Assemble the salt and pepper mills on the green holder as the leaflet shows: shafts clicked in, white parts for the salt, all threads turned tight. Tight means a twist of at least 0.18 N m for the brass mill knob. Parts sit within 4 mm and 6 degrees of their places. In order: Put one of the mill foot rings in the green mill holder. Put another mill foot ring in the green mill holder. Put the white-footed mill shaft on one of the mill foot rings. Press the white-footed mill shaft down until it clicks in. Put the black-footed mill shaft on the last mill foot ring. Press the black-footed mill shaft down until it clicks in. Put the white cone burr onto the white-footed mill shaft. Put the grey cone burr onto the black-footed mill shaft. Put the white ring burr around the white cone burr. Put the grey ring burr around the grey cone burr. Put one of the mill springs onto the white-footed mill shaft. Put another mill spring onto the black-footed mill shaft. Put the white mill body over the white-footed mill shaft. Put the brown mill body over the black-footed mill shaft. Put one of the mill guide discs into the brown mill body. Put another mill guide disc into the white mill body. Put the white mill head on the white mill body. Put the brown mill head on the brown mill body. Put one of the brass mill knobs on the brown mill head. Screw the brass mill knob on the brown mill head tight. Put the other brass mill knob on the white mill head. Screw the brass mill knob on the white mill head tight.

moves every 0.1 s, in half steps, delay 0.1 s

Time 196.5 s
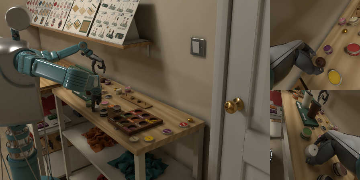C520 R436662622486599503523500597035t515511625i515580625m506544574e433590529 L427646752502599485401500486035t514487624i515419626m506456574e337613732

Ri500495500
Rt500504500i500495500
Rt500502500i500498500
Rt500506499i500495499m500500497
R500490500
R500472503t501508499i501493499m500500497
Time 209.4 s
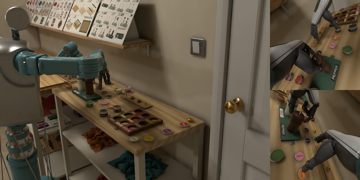C520 R447636646500600499523501597096t515488623i523605625m507605625e444583550 L420634672500599485400500502031t516485625i515424625m506455564e346624718

Rt500510501i501489501m500488500 Lt501500500i500501500
Rt500513501i500489500m500488500 L500498500t500501500i500499500
Rt500513500m500488500 Lt500502500i500498500
Rt500512500i500493499m500488500 L500486503t500502500i500498500
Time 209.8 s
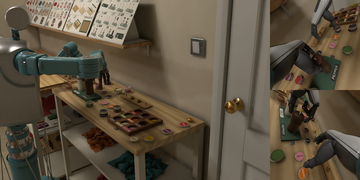C520 R447636646500600499523501597078t516500624i524592626m507593625e444583550 L420634673500599485400500502033t516487625i515423625m506455564e346624718

Rt499512500i500489500m500488500 L499464506t500503500i500497500
Rt500512500i500488500m500490500 L497448512500498500500t500506500i500492500m500501504
Rt500504500i500490500m500495500 L488446521500494500500t499505500m500501507
Rt500503500i500495500m500497500 L476456538502490499500m500501507
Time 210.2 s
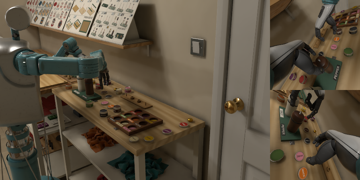C520 R447636646500600499523501597051t515514624i524581625m506579625e444583550 L420626674500599485400500501040t516491625i515417625m507456566e348621719

Rt500499500i500499500 L459470556503488500500m500500505
R502502509t500504500i500499500m500497500 L444484572501484502500m500500503
R505504524t500501500m500499500 L436496584501482502500m500500502
R511510544t500502500i500498500m500499500e511498544 L432502589501480502500
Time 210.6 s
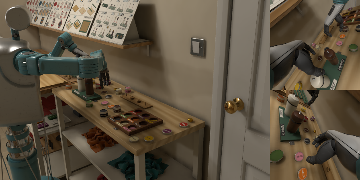C520 R448637647500600499524501597046t515516624i524577626m506576625e444583551 L410621687502599486400500491043t515493625i515414625m506456573e342618725

R518518564500504500500i500499500m500501500 L429504589501478502500
R523528580500506500500 L429506589503476500500m500500501
R524536592502508499500i500501500 L429506589503474500500
R526538598502510499500 L428506587501474502500
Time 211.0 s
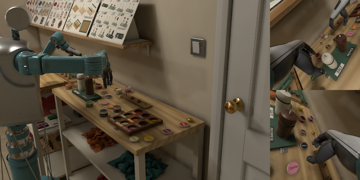C520 R452641661500600499526501596045t515516624i524576626m506577625e446584564 L395621706504599488403501474043t515493625i515414625m506456574e323619734

R525538599502510499500 L426504588501474502500
R522536602502510499500e485518606 L426504588501474502500
R520530606502510499500 L428504587501474502500
R517524602500510497500 L427506585501476502500
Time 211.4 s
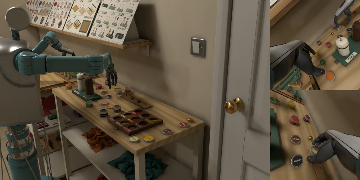C520 R456649682500600499533501594046t515516624i524577626m506577625e445589585 L380622724506599489410500456043t515493625i515414625m506456574e301616738

R514520595500508497500 L427506585502478503500
R512514579 L428504584504480502500
R509510561 L432502582503482500500
R506508538 L439502571501484502500
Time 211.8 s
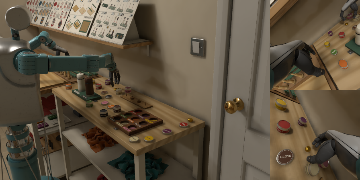C520 R459653701500600499537501593046t515516624i524577626m506577625e437592607 L365623742506599492418500443043t515493625i515414625m506456574e278608737

R502504516500502500500 L451502557501488502500
L468502537501492502500
L485500516
hold
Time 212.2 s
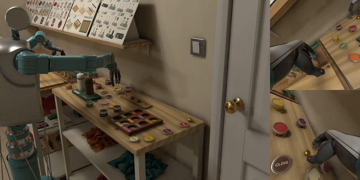C520 R459653704500600499538501593046t515516624i524577626m506577625e433594613 L356624753507600493423500437043t515493625i515414625m506456574e270610732

L500500500500500500500
hold
R500504500t500503500i500497500m500497500
R500522500t500505500i500495500m500495500
R501542502t500505500i500495500m500495500
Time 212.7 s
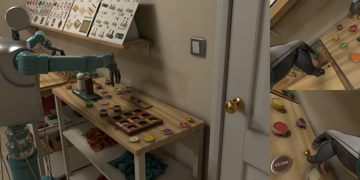C520 R459654704500600499538501593043t515518625i524576626m506576625e433594613 L355623753507600493423500437043t515493625i515414625m506456574e270611732

R501546502i500499500m500499500
R498536501t500507499i500497499m500497499
R498520501t500501500i500499500m500499500
Rt500503499i500497499m500497499
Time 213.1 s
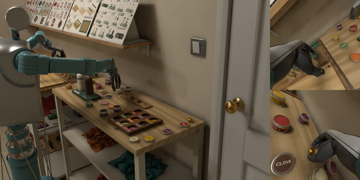C520 R459662704500600499538501593032t515524624i524571625m506572625e430598614 L355624753507600493423500437043t515493625i515414625m506456574e270611732

Rt500498500i500500501m500500501
hold
Ri500501500
Rt500503501i500495500m500495500
R502502499i500494500m500494500
Rt500505500m500494499
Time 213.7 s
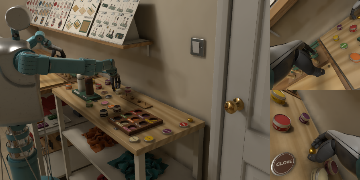C520 R459663704500600499538501593029t515524625i524569626m506569626e430599615 L355623753507600493423500437043t515493625i515414625m506456574e270611732

Rt500506500i500494500m500494500
Rt500506500i500494500m500494500
Rt499500500i500494500m500498500
Rt500503499i500498499m500498499
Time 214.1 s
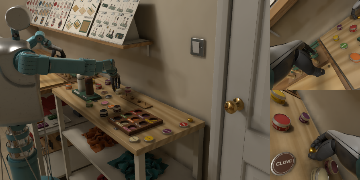C520 R459663704500600499538501593020t515528625i524562626m506563626e430599615 L355623753507600493423500437043t515493625i515414625m506456574e270611732

Rt500508497i499497498m500497498
Rt501513497i499497498m500496498
Rt501509498
R498490501
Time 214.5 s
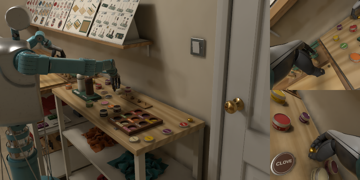C520 R460663704500600499538501593018t515529624i524562625m507563625e430599615 L355624753507600493423500437043t515493625i515414625m506456574e270611732

R497474500502500499500
R492454493506498498500e529470468
R480440480510496497500
R467432463515488496500
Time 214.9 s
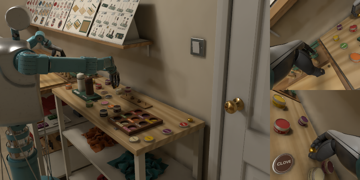C520 R458656703501600502537498593019t515529624i524562625m507563625e433596612 L355624753507600493423500437043t515493625i515414625m506456574e270611732

R456434445518478494500t501509498
R455440437519470496500t501510497i499495499m500495498
R456446435516464498500t501511497
R459450436512462499500e520476414
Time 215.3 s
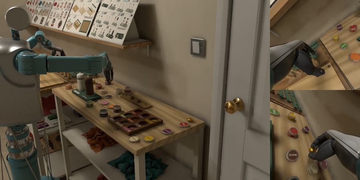C520 R450643692504599515521485597018t515529624i524562625m507563625e443590592 L355623753507600493423500437043t515493625i515414625m506456574e270611732

R462450436507462500500i499494498
R463452438501460502500
R465452441496460501500
R463450448490462500500
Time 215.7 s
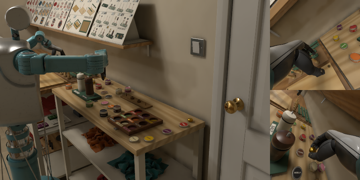C520 R442633679500598519494481598018t515529624i524562625m507563625e446585576 L355623753507600493423500437043t515493625i515414625m506456574e270611732

R459448453487462500500
R452450463486464498500
R446456475485468496500
R441468495484472495500
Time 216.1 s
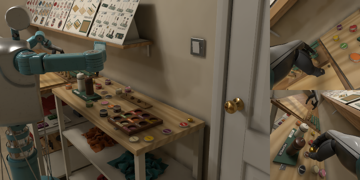C520 R433623670498599510469490594018t515529624i524562625m507563625e447581571 L355623753507600493423500437043t515493625i515414625m506456574e270611732

R441486512485476496500e497476550
R450504520488480497500e496486551
R467520520493486498500e496500541
R482522513497490500500
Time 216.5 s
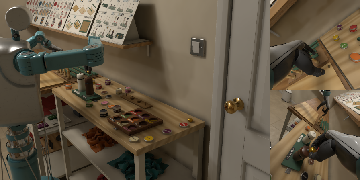C520 R421621671500600500453500588018t515529624i524562625m507563625e446576579 L355624753507600493423500437043t515493625i515414625m506456574e270611732

R492514506
hold
hold
hold
R500506497t502510498i499495499m499495498
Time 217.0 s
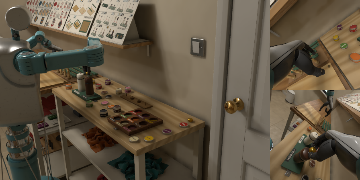C520 R420623673500600500451500587018t515529624i524562625m507563625e446578583 L355623753507600493423500437043t515493625i515414625m506456574e270611732

R502512496t502509498
R500516497t501508498i500496499
R500514500499502498500m500496499
R500510500499516498500
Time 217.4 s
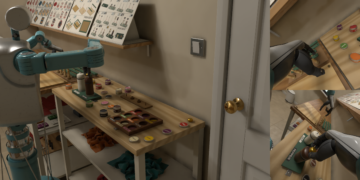C520 R420626672500600500451500587018t516529624i524562626m506563625e446579582 L355624753507600493423500437043t515493625i515414625m506456574e270611732

R499504498500532500500i499496499
R499500498500538500500t501507498
R499500498500540500500
R499500498500540500500
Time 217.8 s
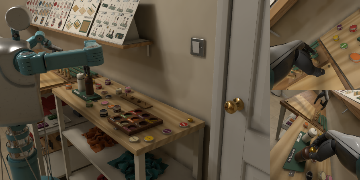C520 R420627672501600499471501596018t515529624i524562626m506563626e446577581 L355624753507600493423500437043t515493625i515414625m506456574e270611732

R499500498500540500500t503507499e499480496
R499500498500540500500
R499500498500540500500 L500500500
R499500498500540500500
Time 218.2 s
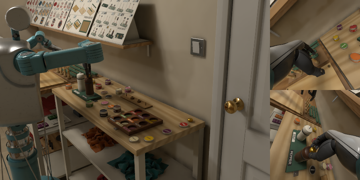C520 R420627672500600499499501600018t515529624i524562626m506563626e446573580 L355624753507600493423500437043t515493625i515414625m506456574e270611732

R499500498500540500500
R499500498500540500500
R499500498500538500500e494490522
R499500498499524498500
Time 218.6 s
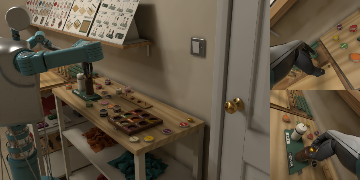C520 R420627672500600500528500596018t515529625i524562626m506563626e445572582 L355624753507600493423500437043t515493625i515414625m506456574e270611732

hold
R499500498500502500500
hold
hold
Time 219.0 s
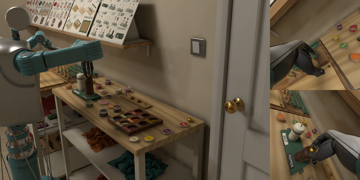C520 R420627672500600500535500594018t515529625i524563626m506563626e445571584 L356624753506600493423500437043t515493625i515414625m506456574e270611732

Rt501503499i499498499m500498499
R499498498t499500500i500499500m500499500
Rt500499500i500501500m500501500
Rt500498500i500501500m500501500
R498502501t501498500i500502500m500502500
R500502503498494501500t500497500i500503500m500502500
R500502503498468501500t500492500i500509499m500509499
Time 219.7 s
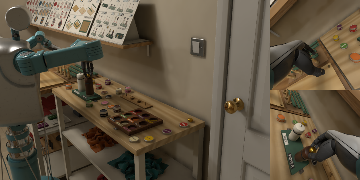C520 R420627672500600500534500594023t515527625i524565626m506566626e445571584 L355624753507600493423500437043t515493625i515414625m506456574e270611732

R500502500500438500500t500489500i500512500m500512499
R502502499500424500500t500492500i500509500m500509499
R503500500500422500500
R501498502502420499500
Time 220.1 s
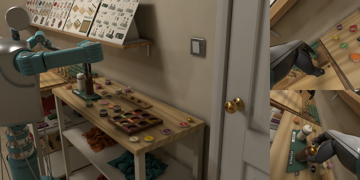C520 R420627672500600499492501600044t515517625i524576626m506577625e446573581 L355624753507600493423500437043t515493625i515414625m506456574e270611732

R500500500502424499500
R500500500501452502500
R498500501500480500500
hold
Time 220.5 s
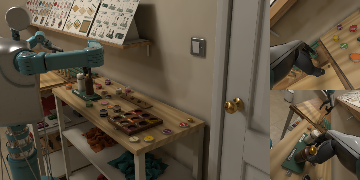C520 R420627672500600500451500587045t515517625i524577626m506577625e446579582 L356624753507600493423500437043t515493625i515414625m506456574e270611732

hold
R502500499
R502500493
R508500484
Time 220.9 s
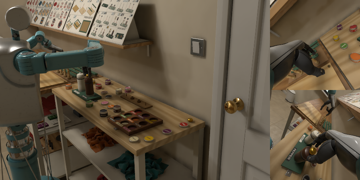C520 R420627672501600500450501587045t515517625i524577626m506577625e446579583 L355624753507600493423500437043t515493625i515414625m506456574e270611732

R519500486
R535500493e501498492
R542500496
R539500485i499498499
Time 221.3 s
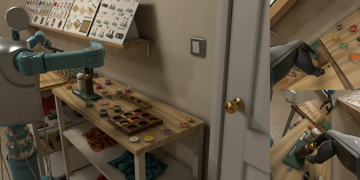C520 R425627670501600500450501587047t515517625i525580626m506577625e446579580 L355624753507600493423500437043t515493625i515414625m506456574e270611732

R525500471i498494499
R507500457i499491499
R483502455i500487499
R460502460498498501500i501488499
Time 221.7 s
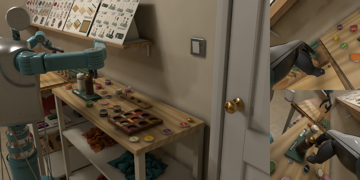C520 R430627665502600501452500588049t515517625i520583625m506577625e447579575 L356624753506600492423500437043t515493625i515414625m506456574e270611732

R445502474i503492499
R446504495i502500501
R450508513i502504501m503503501e499492526
R465510529i501505501m503509503e499492541
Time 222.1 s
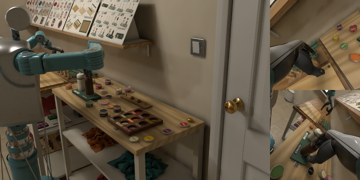C520 R421626661501600501452499588038t515517625i523572625m505567622e447578570 L356623753506600493423500437043t515493625i515414625m506456574e270611732

R489510541m502513504
R515508546i500502500m501516505
R537504539m500514503
R546502521
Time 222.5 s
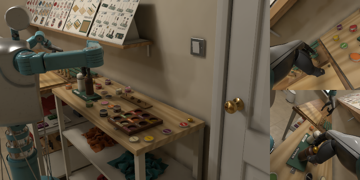C520 R420627669501600500451501587047t515517625i524576625m508580626e446578578 L355624753507600493423500437043t515493625i515414625m506456574e270611732

R541498501m499497499
R536500485m499494499
R525502471i499495500m499494499
R507502457i499491500
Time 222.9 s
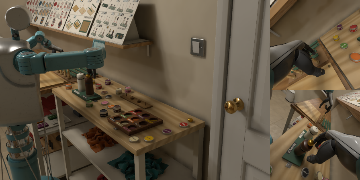C520 R428627669501600500451500587050t515517625i524584626m507579626e446579579 L355624753507600493423500437043t515493625i515414625m506456574e270611732

R482500453i500489500
R459500459i501489499e500492467
R445502474i504494499e500490483
R448504497i502500500e500492503
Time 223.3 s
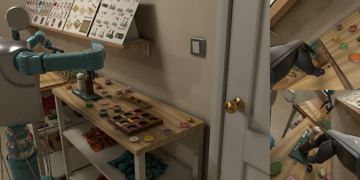C520 R426626661501600501452500588042t515517625i522572625m505575625e447579571 L356623753507600493423500437043t515493625i515414625m506456574e270611732

R454508515i501504501
R469508531m502510503
R491508542i500503500m501512503
R517506545i500502500m500515504
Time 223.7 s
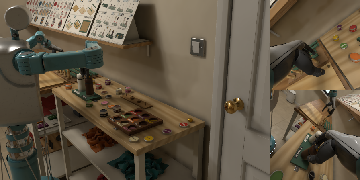C520 R418626664501600500451500587040t515517625i524575626m507569624e446578574 L355623752507600493423500437043t515493625i515414625m506456574e270611732

R536502538m499511502
R543500520m499503500
R540500500m499497499
R538500484m499494499
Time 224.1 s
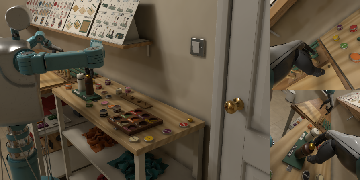C520 R425627670500600500451501587049t515517625i524580626m507583626e446579580 L355624753507600493423500437043t515493625i515414625m506456574e270611732

R527500469i499495499m500495499
R507502457i499491499e503494460
R483502455i500488499
R459500459i501489499
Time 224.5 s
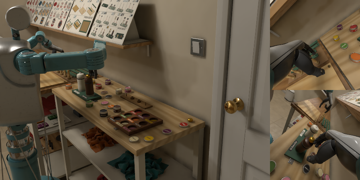C520 R430627665501600500452500588047t515517625i520581625m507577625e446579575 L356624753506600492423500437043t515493625i515414625m506456574e270611732

R446502475i502495500
R449504496i502501500
R455506514i502504501
R469506531m501509503
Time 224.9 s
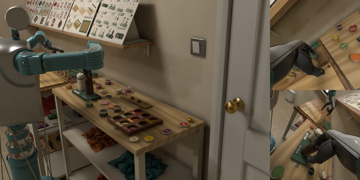C520 R421626661501600501452500588039t515517625i523573625m506569623e447578570 L356623753507600493423500437043t515493625i515414625m506456574e270611732

R491506542m501511503
R517506545i500501500m500514504
R524504542m499511503
R507502530m499503501e497494530
